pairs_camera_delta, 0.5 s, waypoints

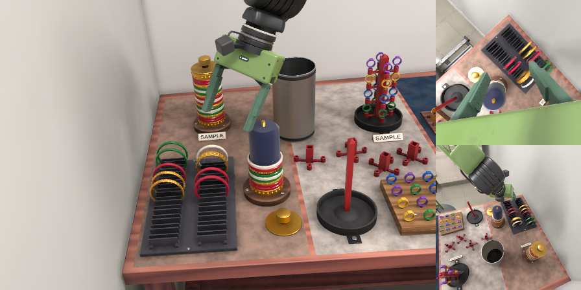R 18 -53 881, -33 90 29, -84 -42 34, 79. Base. Camera 1515, -10 -82 -57

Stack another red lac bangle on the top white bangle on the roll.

position x=-36 y=+64 z=+26 rotation rx=+21.2 ry=-5.7 rz=-22.2 | base forward=+0 left=+0 turn_left=+0.0
